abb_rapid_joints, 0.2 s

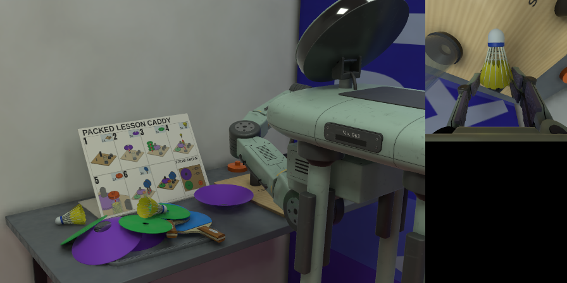R joints 7 103 79 71 -94 -90 -19, 695 -467 113, 13 -22 -97, 87 49 0, 59. Torso joints 537. Base. Camera -532 885 643, 77 -59 -26, -61 -80 0
MoveAbsJ [6.8,102.5,79.5,71.0,-93.8,-90.0,-18.6], vmax, fine, tool0;
g_MoveTo 59.0;
Set_torso [536.5];
Set_base [0.0,0.0,0.0];

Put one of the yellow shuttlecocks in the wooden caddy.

MoveAbsJ [6.8,102.0,79.6,71.3,-93.5,-89.6,-18.6], vmax, fine, tool0;
g_MoveTo 56.9;
Set_base [-0.1,-0.1,0.0];
